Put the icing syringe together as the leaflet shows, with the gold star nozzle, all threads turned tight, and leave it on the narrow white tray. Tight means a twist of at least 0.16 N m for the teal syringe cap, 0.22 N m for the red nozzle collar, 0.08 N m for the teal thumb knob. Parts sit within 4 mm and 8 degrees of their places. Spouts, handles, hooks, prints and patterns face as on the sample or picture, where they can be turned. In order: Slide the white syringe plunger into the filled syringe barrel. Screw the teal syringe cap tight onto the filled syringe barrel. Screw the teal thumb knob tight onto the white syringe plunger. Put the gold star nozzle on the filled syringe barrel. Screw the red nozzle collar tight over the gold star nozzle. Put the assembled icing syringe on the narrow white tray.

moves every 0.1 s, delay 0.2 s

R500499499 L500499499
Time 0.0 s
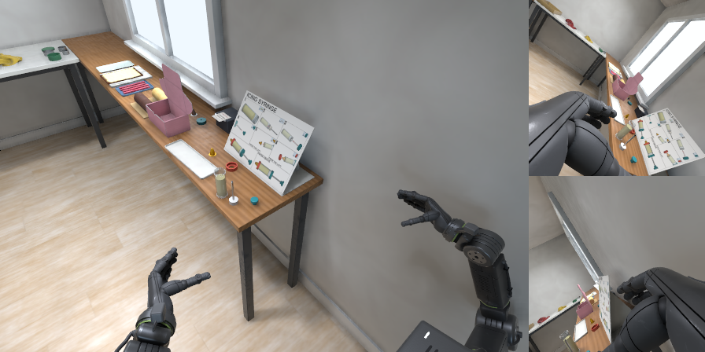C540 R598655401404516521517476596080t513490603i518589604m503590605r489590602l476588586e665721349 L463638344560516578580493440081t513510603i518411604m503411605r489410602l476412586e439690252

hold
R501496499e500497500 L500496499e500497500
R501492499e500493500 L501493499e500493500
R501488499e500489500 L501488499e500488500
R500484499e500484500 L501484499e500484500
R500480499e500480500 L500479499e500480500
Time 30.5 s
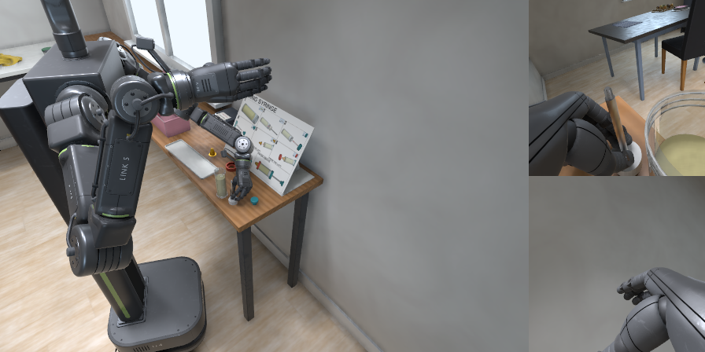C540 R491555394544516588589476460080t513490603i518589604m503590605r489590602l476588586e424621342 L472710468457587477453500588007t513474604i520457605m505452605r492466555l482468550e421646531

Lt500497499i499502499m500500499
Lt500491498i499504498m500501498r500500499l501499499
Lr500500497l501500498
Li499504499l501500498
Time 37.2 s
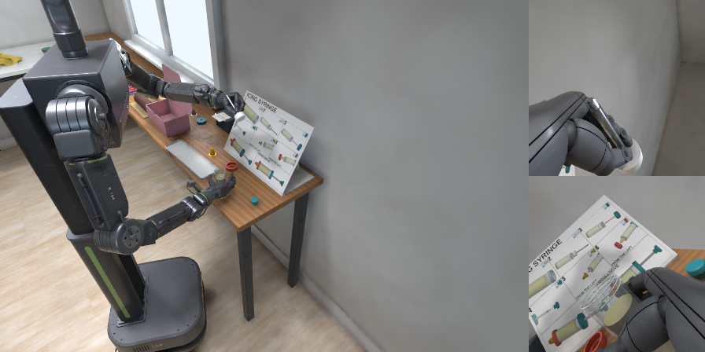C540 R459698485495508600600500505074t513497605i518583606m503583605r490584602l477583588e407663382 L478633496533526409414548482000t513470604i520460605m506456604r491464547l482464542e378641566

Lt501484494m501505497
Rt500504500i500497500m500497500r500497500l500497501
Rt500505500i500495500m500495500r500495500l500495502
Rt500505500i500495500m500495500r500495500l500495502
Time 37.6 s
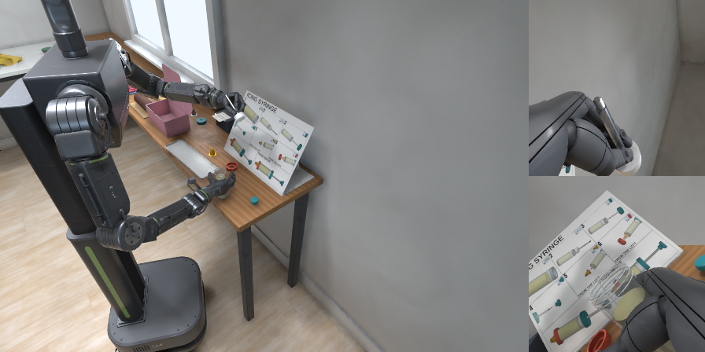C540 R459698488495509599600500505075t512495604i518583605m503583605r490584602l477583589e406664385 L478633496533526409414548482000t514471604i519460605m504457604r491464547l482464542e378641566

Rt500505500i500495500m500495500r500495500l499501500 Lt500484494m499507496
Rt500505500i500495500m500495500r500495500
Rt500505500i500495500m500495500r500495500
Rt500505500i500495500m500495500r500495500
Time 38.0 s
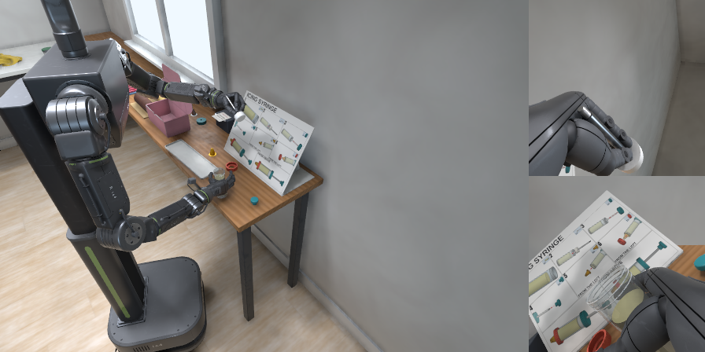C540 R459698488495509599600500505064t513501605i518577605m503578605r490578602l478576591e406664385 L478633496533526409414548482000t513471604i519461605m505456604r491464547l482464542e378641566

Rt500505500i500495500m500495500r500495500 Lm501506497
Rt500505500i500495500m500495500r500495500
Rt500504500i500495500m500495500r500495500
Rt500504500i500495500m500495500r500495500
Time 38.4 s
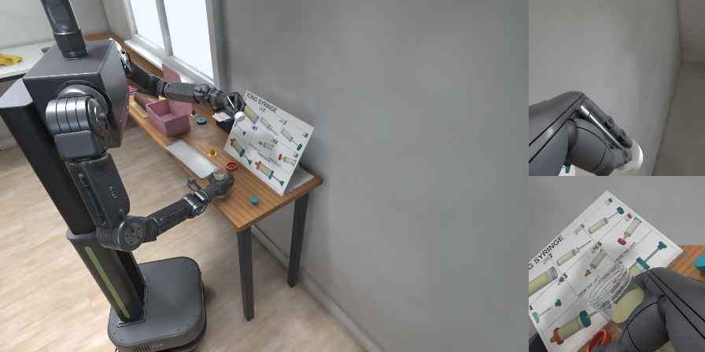C540 R459698488495509599600500505050t513508605i518570605m504571605r490571602l477579590e406664385 L478633496533526409414548482000t513470604i519461604m504456604r491464547l482464542e378641566

Rt500504500i500495500m500495500r500495500
Rt500504500i500495500m500495500r500495500
Rt500504500i500495500m500495500r500495500 Lm500508496
Rt500504500i500495500m500495500r500495500
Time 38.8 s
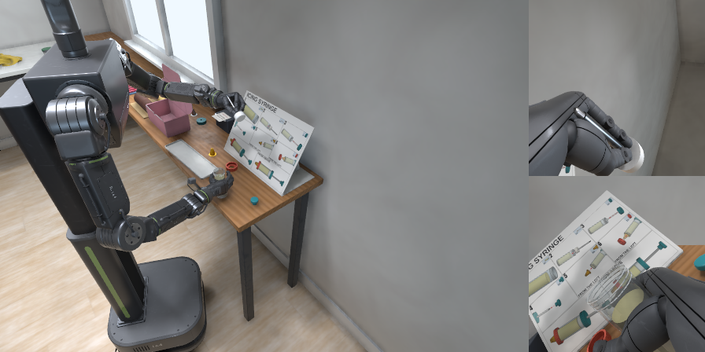C540 R459698488495509599600500505039t513512605i517564605m504564605r490565602l477579590e406664385 L478633496533526409414548482000t513470604i519461604m505456604r491464547l482464542e378641566

Rt500504500i500495500m500495500r500495500
Rt500504500i500495500m500495500r500495500
Rt500504500i500495500m500495500r500495500
Rt500504500i500495500m500495500r500495500 Lm498509495
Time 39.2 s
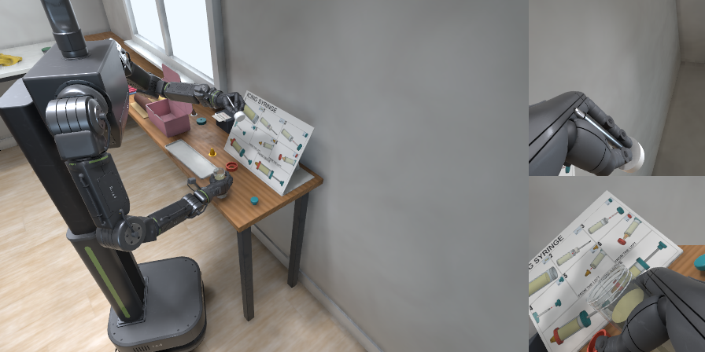C540 R459698488495509599600500505028t513517605i517558605m504558605r490559602l477579590e406664385 L478633496533526409414548482000t513471604i519461604m506456604r491464547l482464542e378641566

Rt500504500i500495500m500495500r500495500
Rt500499500i500499500m500495500r500495500
Ri500501500m500495500r500495500
Rm500495500r500495500
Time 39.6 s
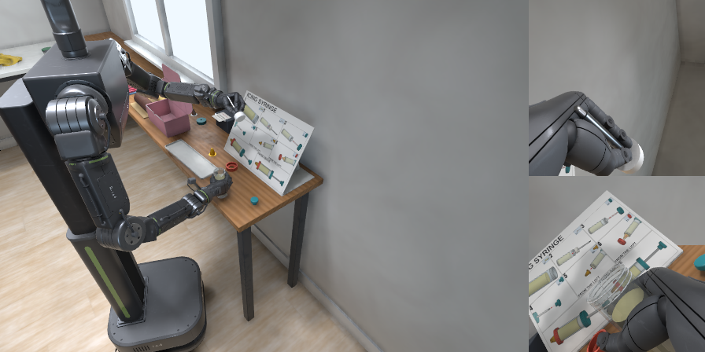C540 R459698488495509599600500505019t513520605i518553606m504552605r490553602l477579590e406664385 L478633496533526409414548482000t512470604i519461604m505456604r491464547l482464542e378641566

Rm500495500r500495500
Rm500495500r500495500
Rt500502500i500498500m500500499r500497500
Rt501516496i500491497m500498498l500499500
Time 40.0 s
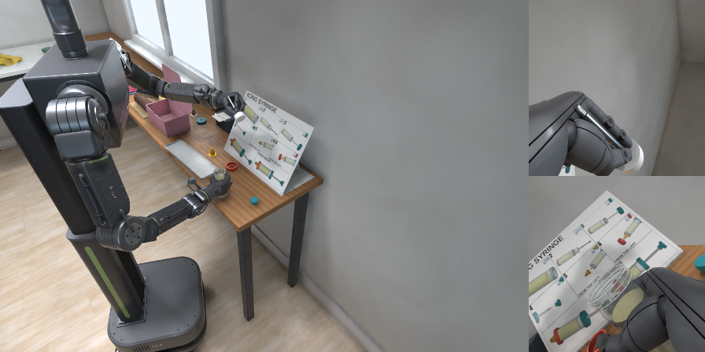C540 R459698488495509599600500505019t513518605i518554606m504546606r490546602l476579590e406664385 L478633496533526409414548482000t512470604i519461604m505456604r491464547l482464542e378641566

Rt503529489i499484494m500495496r500496498l500498501
Rt504535484i499482492m500492496r501494497l500499500
Rt503526488r501492496l500494502
Rt501520492i500489496l501498501
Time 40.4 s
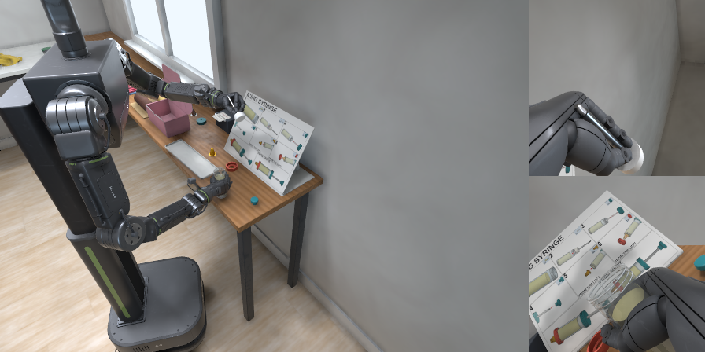C540 R459698488495509599600500505004t514528602i517548603m504543603r490544602l477578591e406664385 L478633496533526409414548482000t512470604i519461605m505456604r491464547l482464542e378641566

Rl500499500
Rt500521491l500502499
hold
Rr500498499
Lt499490496i501500500m500505497
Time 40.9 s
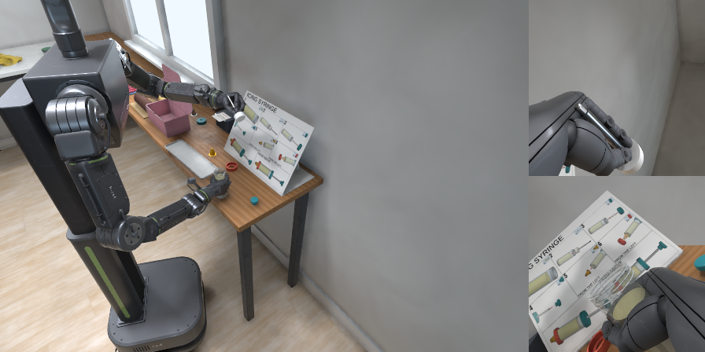C540 R459698488495509599600500505000t515531601i516545602m504537601r490540600l477574592e406664385 L478633496533526409414548482000t512470604i519461605m505456604r491464547l482464542e378641566

hold
R500496499
R500488499 Lt500490497i500499500
R500476499t499522490i500490496r501498500l501503499
R499463500
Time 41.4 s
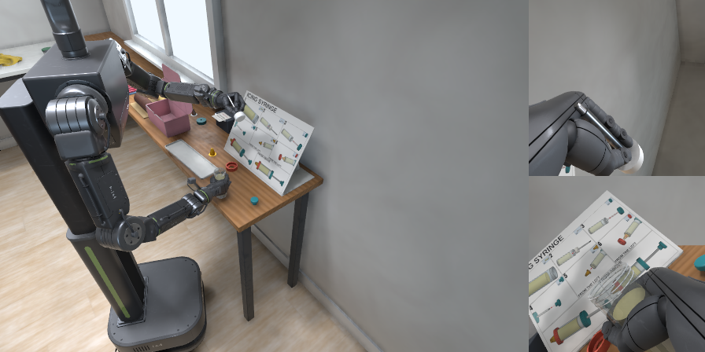C540 R459698488495509599600500505000t514531601i516545602m504537601r490540600l476574592e406664385 L478633496533526409414548482000t512470603i520461605m505456604r491464547l482464542e378641566

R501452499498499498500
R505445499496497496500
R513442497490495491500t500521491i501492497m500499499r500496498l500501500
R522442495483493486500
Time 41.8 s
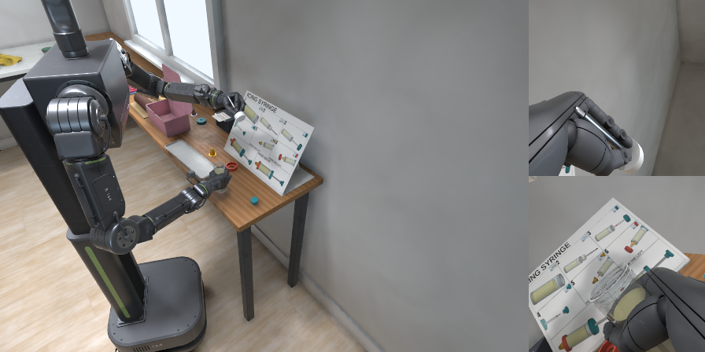C540 R459689488495509599600500505000t513531601i516544602m504537601r490541601l477576591e402664383 L478633496533526409414548482000t512471604i520461604m505456604r491464547l482464542e378641566

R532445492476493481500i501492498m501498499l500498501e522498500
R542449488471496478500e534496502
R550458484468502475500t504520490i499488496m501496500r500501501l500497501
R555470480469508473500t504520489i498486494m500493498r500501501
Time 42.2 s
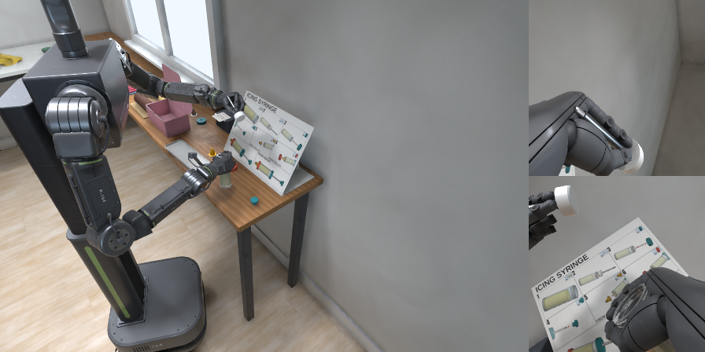C540 R465671488490526596599489513000t512537599i517543602m504538601r490539599l477577591e401664383 L478633496533526409414548482000t512471604i520461604m505456604r491464547l482464542e378641566

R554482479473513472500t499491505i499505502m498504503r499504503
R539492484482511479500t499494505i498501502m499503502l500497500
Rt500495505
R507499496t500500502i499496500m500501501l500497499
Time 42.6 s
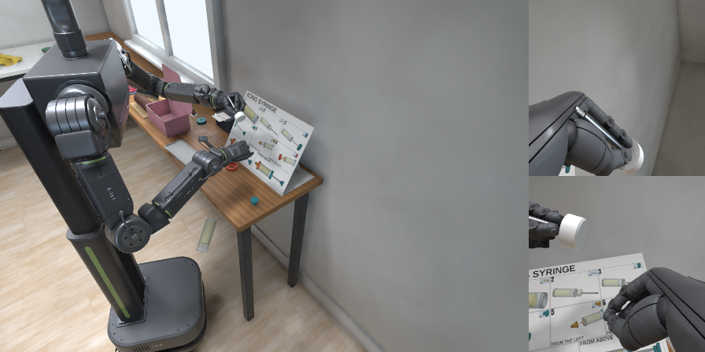C540 R480661483503554584594470517000t513540599i519543603m504538603r490539600l476574592e411663386 L478633496533526409414548482000t512471604i520461604m505456604r491464547l482464542e378641566

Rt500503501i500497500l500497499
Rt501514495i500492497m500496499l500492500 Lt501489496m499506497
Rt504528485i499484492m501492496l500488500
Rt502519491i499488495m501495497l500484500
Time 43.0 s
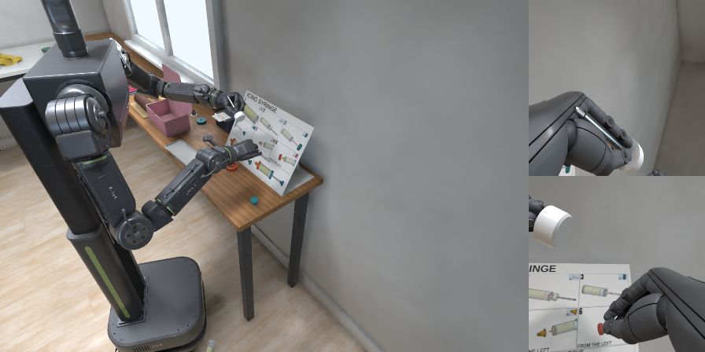C540 R488660479518563576590458514000t513534605i517544606m503542605r489542602l477569592e412663388 L478633496533526409414548482000t512471604i520461604m505456604r491464547l482464542e378641566

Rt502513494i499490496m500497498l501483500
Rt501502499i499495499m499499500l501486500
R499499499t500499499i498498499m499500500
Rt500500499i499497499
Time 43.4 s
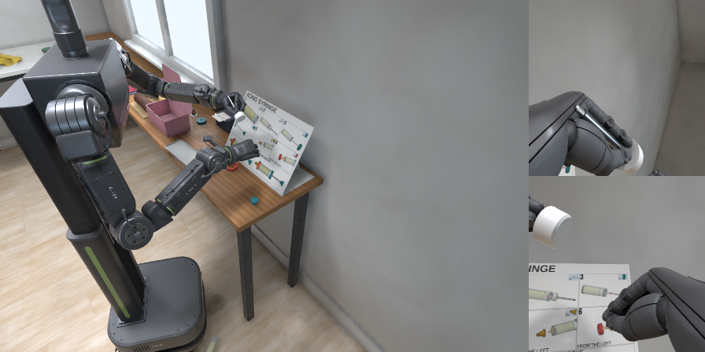C540 R488660479518562576590458514000t512540603i520543606m504541605r489542602l476552592e412663388 L478633496533526409414548482000t512470604i520461605m504456604r491464547l482464542e378641566

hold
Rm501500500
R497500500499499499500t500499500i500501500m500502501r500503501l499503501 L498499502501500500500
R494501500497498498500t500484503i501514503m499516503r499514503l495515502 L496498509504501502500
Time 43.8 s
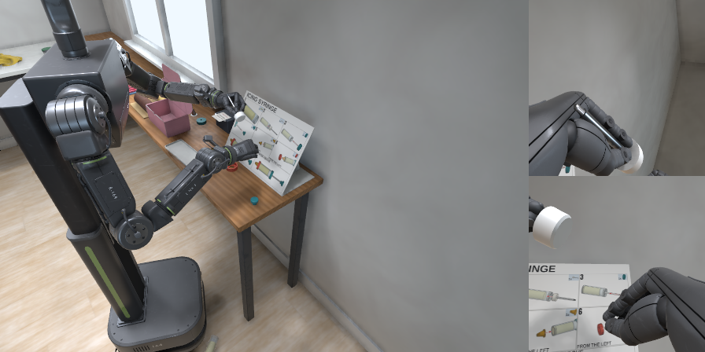C540 R488660479518562576590458514000t512537603i519543606m503541605r489542602l477544592e412663388 L478633496533526409414548482000t512470604i520461605m504456604r491464547l482464542e378641566

R487503502495495496500t500466502i500533502m498535502r499531502l498532499 L492496519508501504500
R480505504491492493500t500461500i500535500m501536500r500532500l501533496 L487493533513502506500
R471507507487488490500i499523498m502523498r501527497l503523495 L483491546518503509500
R462509509483485487500t500487498i499512497m502512497l502509497 L480489557523503511500t501489496i499500500m501507497
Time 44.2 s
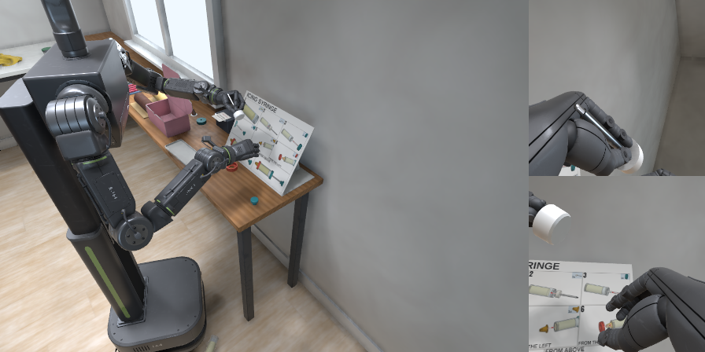C540 R487661479517564575589457516022t512522606i519558609m502557608r488556605l473559594e412663387 L477633499532530410413547485000t512470603i520461605m504456604r491464547l482464542e377638569

R454512511479482485500t501496500i499505498l501504498 L478488563526504512500t501487495i499501499m501508496
R447515512476479483500 L477489566527504513500t501486495i499502499m500509495
R444515513474477482500m500501500 L476489566527504513500
R445516512475477482500t500501500 L476488566527504513500
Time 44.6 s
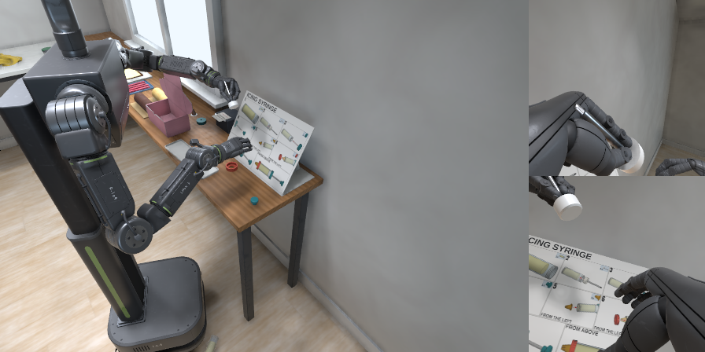C540 R475664483516576563577450540075t512495605i518583606m504583605r489583602l476582589e413661382 L470630518524556420407538499000t513470604i519460605m506455604r491464547l482464542e371618580

R450514511477479483500 L476488566527504513500t501485494
R457512509480482486500 L477488567527505514500
R466509507484486489500 L477489565527504513500
R474507505489490492500 L479490560525504512500
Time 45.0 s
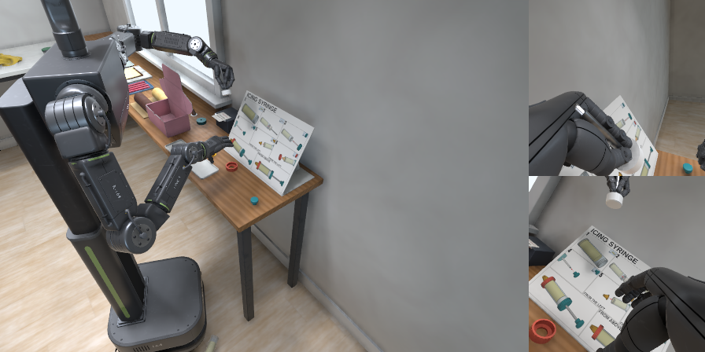C540 R460669486519586547556451567075t513496605i518583605m504583605r489583602l476583588e416660379 L464628538513576437404525511000t512470604i519461604m505456604r491464547l482464542e363598584

R483504503493493495500 L481492551522503511500
R490502501496496497500 L485494539517503508500
L489496526512502506500
L494497514
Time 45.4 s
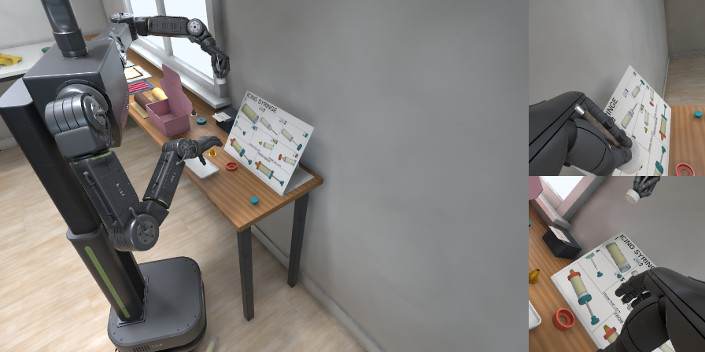C540 R450672488523590536541457580075t513496605i518583605m504583605r489583602l476583588e418660381 L457626559499592460402507519000t513470603i519461604m505456604r491464547l482464542e361587584

hold
hold
hold
hold
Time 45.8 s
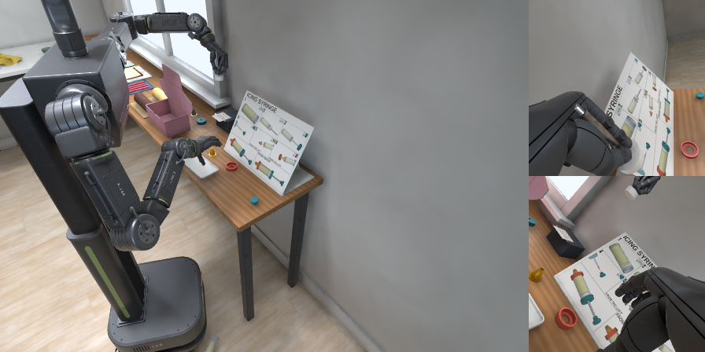C540 R449673488523591535540458582075t513496605i518583605m504583605r489583602l476583588e418660381 L454625566493595470402500521000t513470603i519461604m505456604r491464547l482464542e360586584

hold
hold
L499499498
Lt500485495i500501500
hold
L498499498
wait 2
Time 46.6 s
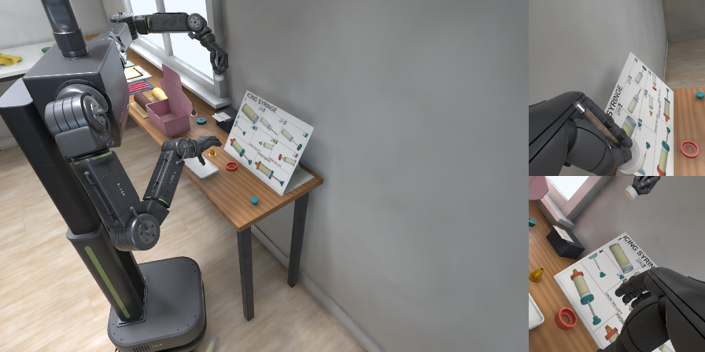C540 R449673488523591535540458582075t513496605i518583605m504583605r489583602l476583588e418660381 L454625566493595470402500521000t513469604i519460605m505455604r491464547l482464542e361587584

hold
R499504494498500501500 L499499498
R498509487495501501500
R496518476491501502500
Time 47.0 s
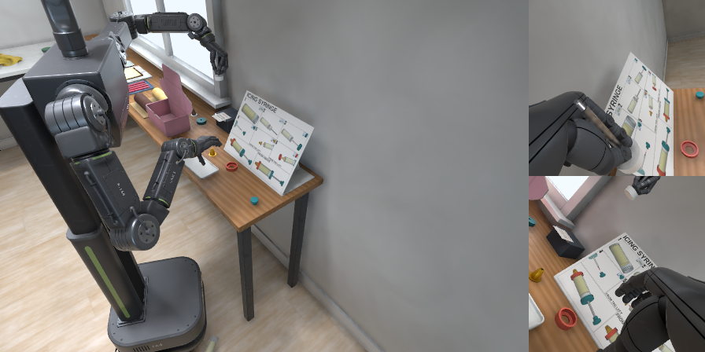C540 R449673488523591535540458582075t513496605i518583605m504583605r489583602l476583588e418660381 L454625566493595470402500521000t513469604i519460605m505455604r491464547l482464542e360586584

R494526465487502503500
R493536454483503504500
R492543446479504505500e495487470 Lt500487494m499510494
R491548441476504505500
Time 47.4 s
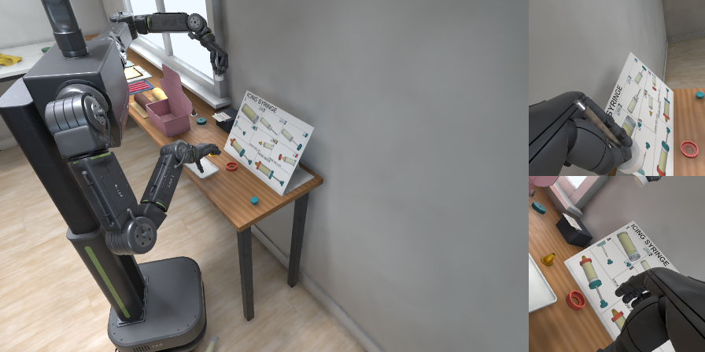C540 R448679480521594525542468585075t513496605i518583605m504583605r489583602l476583588e417658377 L454625566493595470402500521000t513469604i519460605m505455604r491464547l482464542e360586584

R491550438475504505500
R491551437475504505500
R491551437475504506500 Lt499487495i499504498m502509496
R491550437475504506500
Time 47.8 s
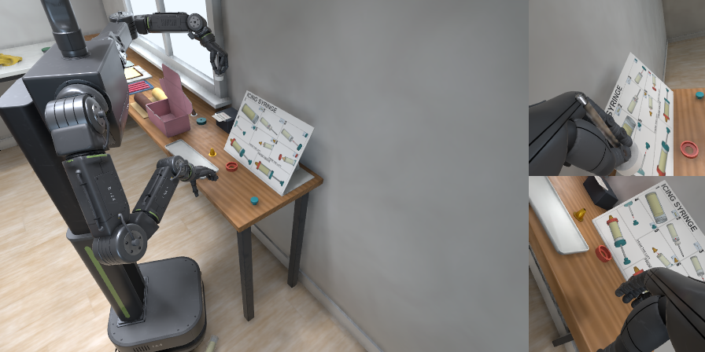C540 R446694461517599500547492588075t513496605i518583605m504583605r489583602l476583588e415654368 L454625566493595470402500521000t513468603i520460605m502456603r491464547l482464542e360586584

R491551437475504506500
R491551438475503505500 Li500501500
R491550439475503505500
R492546444477503505500
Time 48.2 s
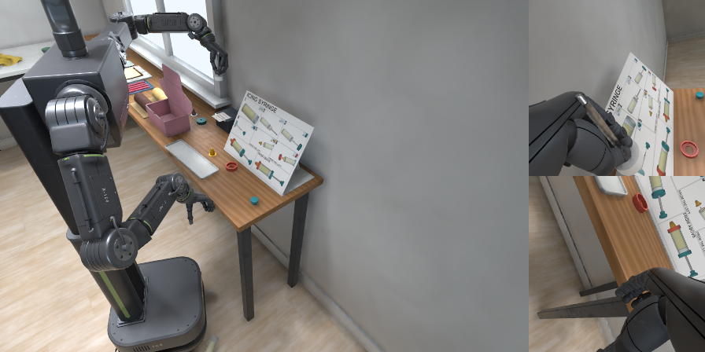C540 R443711440510596473550519584075t513496605i518583605m504583605r489583602l476583588e412650361 L454625566493595470402500521000t513469603i520461604m503456604r491464547l482464542e360586584

R492540451480503504500 Lt498487495i498504498m502510494
R494531462485503503500
R496522473489502502500
R497512484 Li500501500
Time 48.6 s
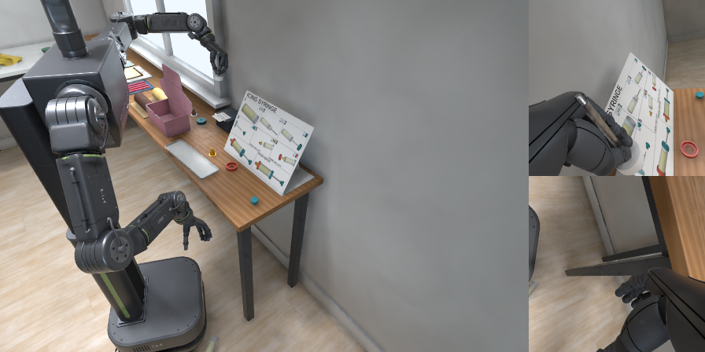C540 R440725422503586450551542575075t513496605i518583605m504583605r489583602l476583588e411649359 L454625566493595470402500521000t513469603i520461605m506455604r491464547l482464542e360586584

R498506492
hold
Li499504499
hold
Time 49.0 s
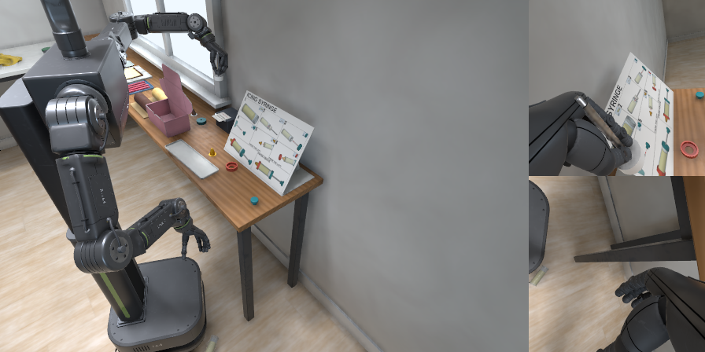C540 R439730417501582443552548571075t513496605i518583605m504583605r489583602l476583588e410650359 L454625566493595470402500521000t512470604i520459605m507455604r491464547l482464542e360586584

hold
L500504494500500501500t499485494i499501499m497512493
L501510488501500502500
L502520479502501503500
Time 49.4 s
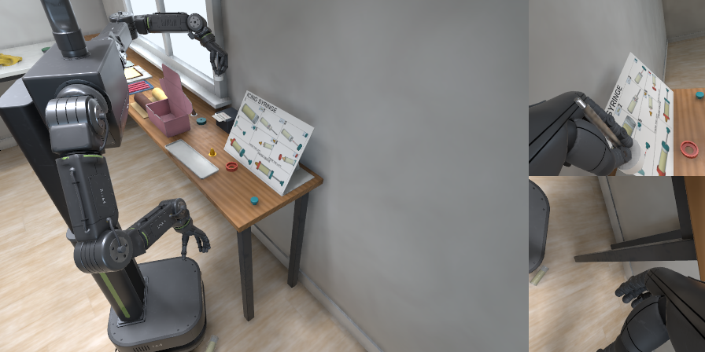C540 R439730417501582443552548571075t513496605i518583605m504583605r489583602l476583588e410650359 L454625566493595470402500521000t512470604i520461605m507455604r491464547l482464542e360586584

L504528470503501504500t500486495m501510494e513533501
Re504499500 L505538458503501505500e518541499
L506544449504500505500t499489497m501509495
L505549443504499503500t499488495m498510494
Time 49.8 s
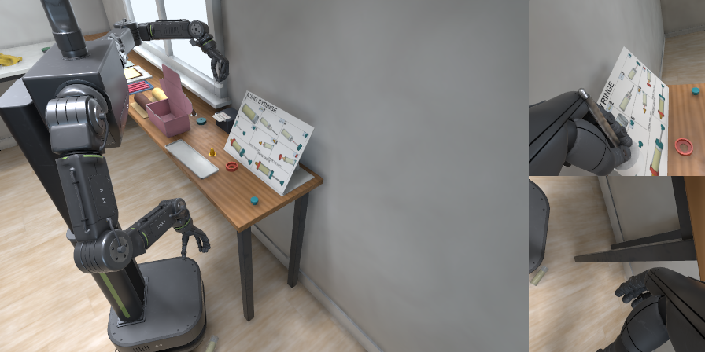C540 R439730417501582443552548571075t513496605i518583605m504583605r489583602l476583588e410650359 L455632559490595472403496522000t513468603i520460604m505456604r491464547l482464542e363593585

L505551440504497501500t499486495i499503500m498511494
L504551439503495499500t501487495i498507497m499509495
L503551439502494498500t500487495i498506498m500510495
L503552440501492497500
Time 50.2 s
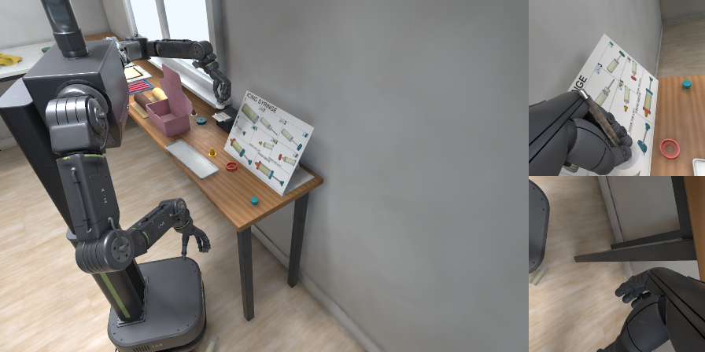C540 R439730417502582443552548571075t513496605i518583605m504583605r489583602l476583588e411649359 L457648542486596476402491520000t513469604i520460605m506455604r491464547l482464542e369607583

L503553441501490496500
L503554441501488495500m497511494
L502554442501486494500
L502555444500483494500
